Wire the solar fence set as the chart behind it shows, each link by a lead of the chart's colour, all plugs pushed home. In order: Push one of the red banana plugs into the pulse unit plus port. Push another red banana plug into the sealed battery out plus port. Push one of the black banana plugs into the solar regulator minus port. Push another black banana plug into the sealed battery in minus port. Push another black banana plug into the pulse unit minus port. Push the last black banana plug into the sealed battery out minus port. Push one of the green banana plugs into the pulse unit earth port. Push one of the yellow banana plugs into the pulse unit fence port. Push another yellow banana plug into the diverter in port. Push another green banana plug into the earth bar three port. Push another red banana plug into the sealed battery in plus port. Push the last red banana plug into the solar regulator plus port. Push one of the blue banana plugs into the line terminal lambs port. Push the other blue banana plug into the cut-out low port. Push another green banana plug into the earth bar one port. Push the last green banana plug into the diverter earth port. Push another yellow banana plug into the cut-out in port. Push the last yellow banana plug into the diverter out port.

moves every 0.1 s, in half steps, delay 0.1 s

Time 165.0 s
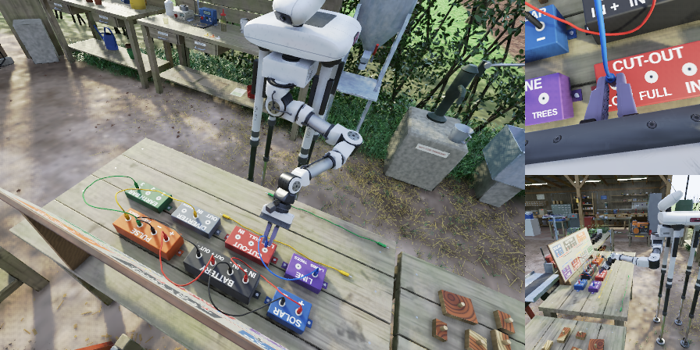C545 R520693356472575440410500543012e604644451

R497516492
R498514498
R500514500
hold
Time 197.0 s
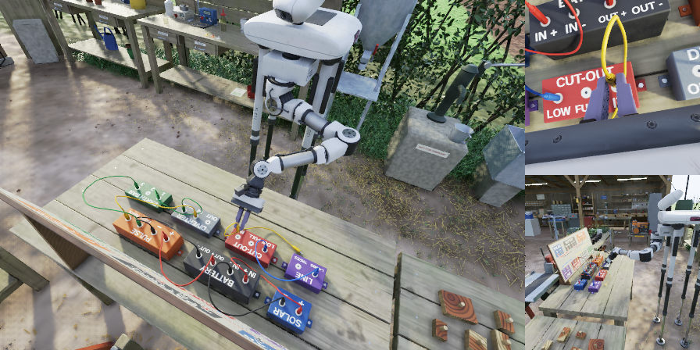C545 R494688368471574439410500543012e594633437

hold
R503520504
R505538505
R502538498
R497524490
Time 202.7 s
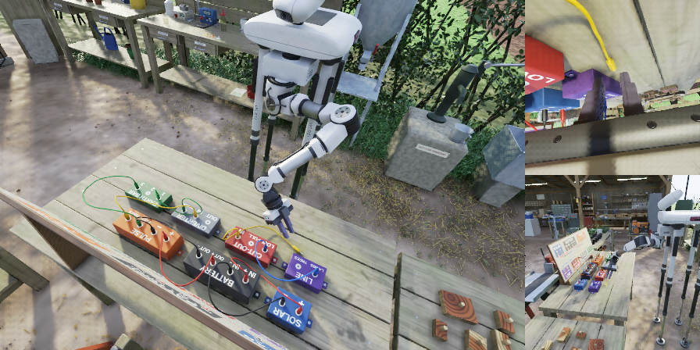C545 R544699370549573453569500572022e582607431

R528532470498498500500
R537546460498496500500
R533548463500496500500
R525544474
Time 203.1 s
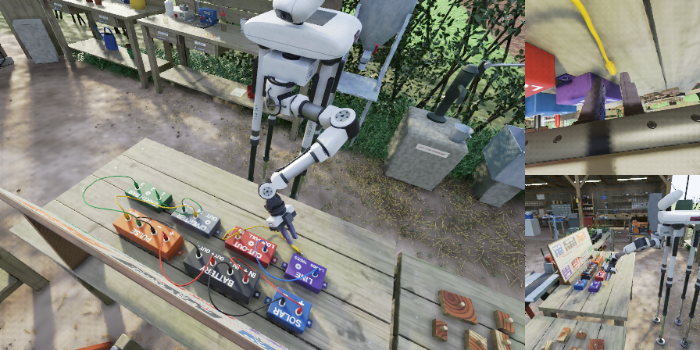C545 R548704365550573453568500573022e583611431

R512534488500498500500
R503518495
hold
R500508500500500500479
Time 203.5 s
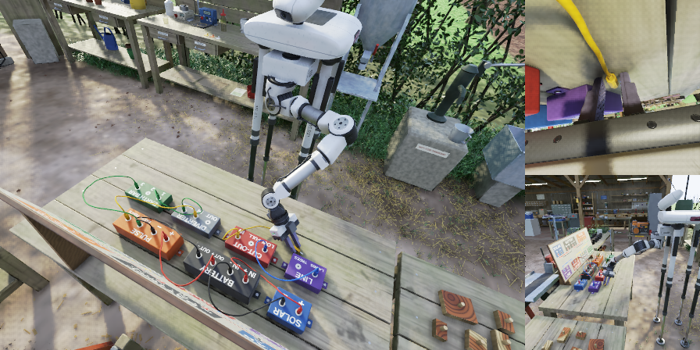C545 R551710362551573454567500574022e583616429

hold
hold
hold
R502508500
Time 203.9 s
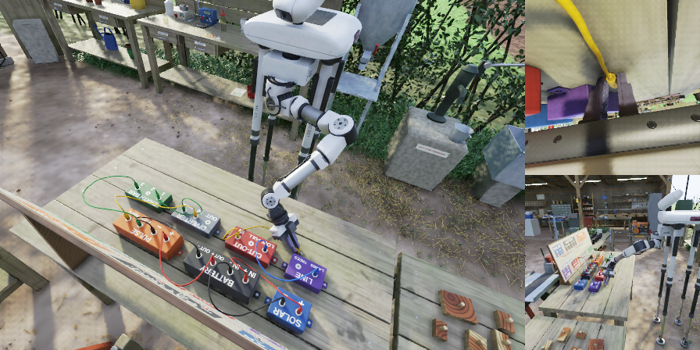C545 R551710362551572454567501574012e583616429

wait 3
R502488500
R500466502500498502500
R496440503501490508500
R493428507506480513500
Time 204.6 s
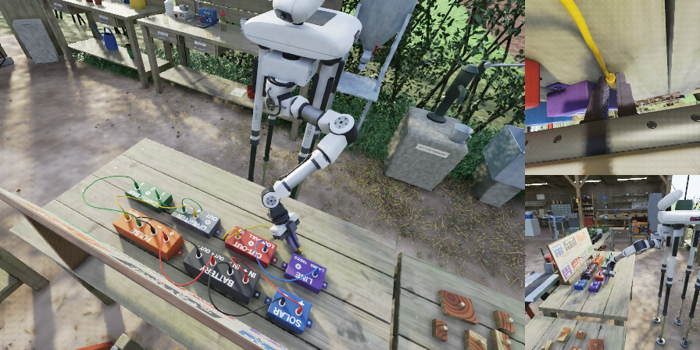C545 R552709362551573454567500574012e584614430

R482420515511470523500
R469418525512462531500e506462517
R453424537513458535500e502470512
R438438547511458535500e501482508
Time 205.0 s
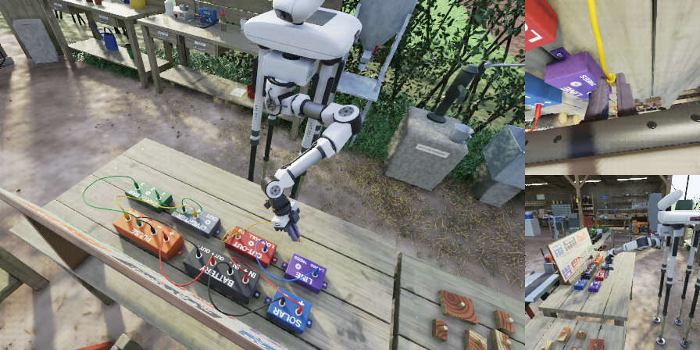C545 R549694364548581465554504584012e586607434

R429456554509458535500e503498504
R423470557507460533500e507504503
R418484560505460536500e508514501
R416494562503460536500e510518503
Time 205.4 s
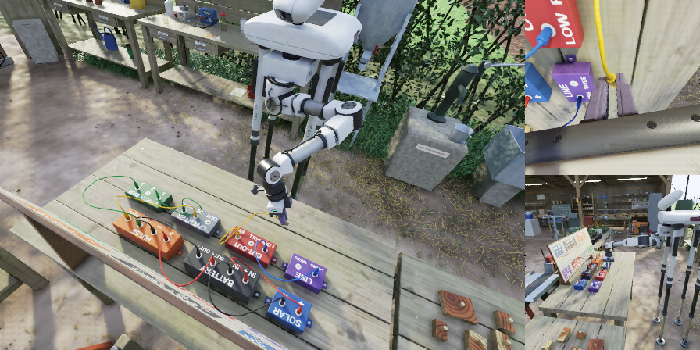C545 R534682375531594485522508597012e586605435

R416500562501460536500e513520504
R416500562499462535500
R416500560495462535500
R414502561493460535500e517526506
